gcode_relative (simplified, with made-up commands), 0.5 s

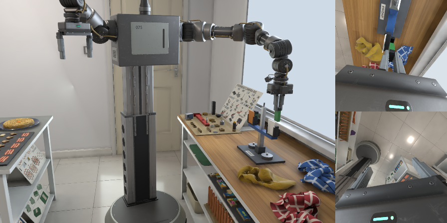R 460 -420 558, 0 0 -100, 48 -88 0, 110. L 600 490 292, 3 0 -100, 23 97 0, 13. Base. Camera 1603 -534 629, -89 38 -26, 40 92 0

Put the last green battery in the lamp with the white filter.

T2 G91 G1 X-1.0 Y3.9 Z-14.8 A0.0 B0.5 C0.0 S0.4
